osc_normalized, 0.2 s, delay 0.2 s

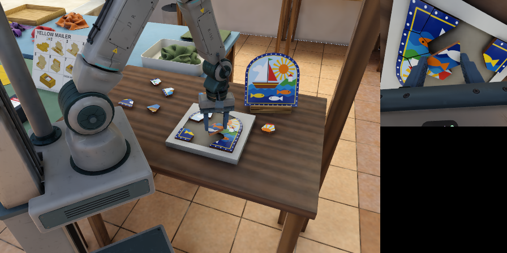R 448 46 68, 0 0 -100, -95 31 0, 53. Base. Camera 65 -648 690, 30 73 -62, 91 -41 -3

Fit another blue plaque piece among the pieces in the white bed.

[-0.003, -0.003, -0.006, 0.000, 0.000, 0.000, 0.22, 0.000, 0.000, 0.000]
